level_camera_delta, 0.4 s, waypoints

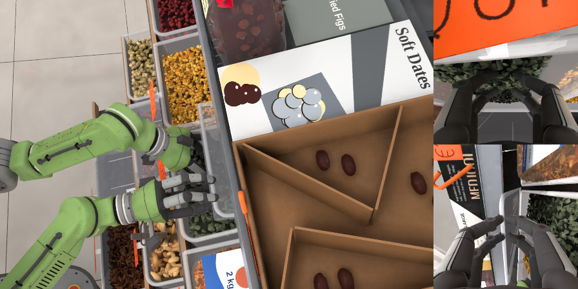R 54 848 378, 97 -20 16, 20 98 4, 0, tips 18 -10 145, 18 6 143, -18 7 144, -18 -9 145. L 66 963 498, 76 64 6, -4 -4 100, 25, tips 18 20 146, 18 -21 146, -18 -20 147, -18 20 147. Camera 2070, 7 87 49, 100 -8 0

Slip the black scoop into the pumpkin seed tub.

R493506499500500501500t500508496i500488494m500495498r500513493 L439449496500500500499t500500500i500500500m500500500r500500500
